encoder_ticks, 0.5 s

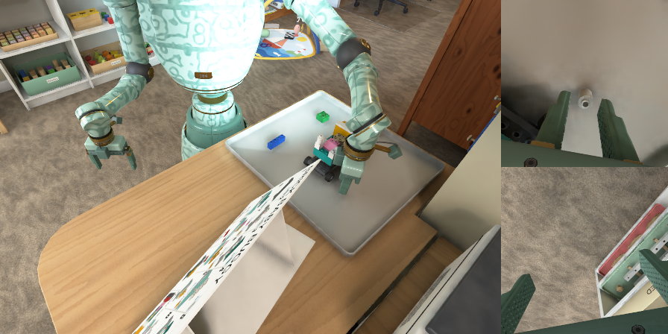R joints 6 -2 11 102 136 124 126, 372 -294 677, 0 0 -100, 0 100 0, 110. L joints 55 44 -40 69 93 -113 -61, 550 417 818, 0 0 -100, 95 -32 0, 30. Torso joints 300. Base. Camera 1057 169 1440, -67 0 -74, -2 100 1
2116,2030,2173,3213,3595,3454,3479,110,2673,2548,1590,2830,3108,766,1349,30,300,0,0,2048

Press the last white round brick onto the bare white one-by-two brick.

2116,2030,2173,3213,3595,3454,3479,110,2663,2538,1588,2813,3082,794,1330,30,300,0,0,2048
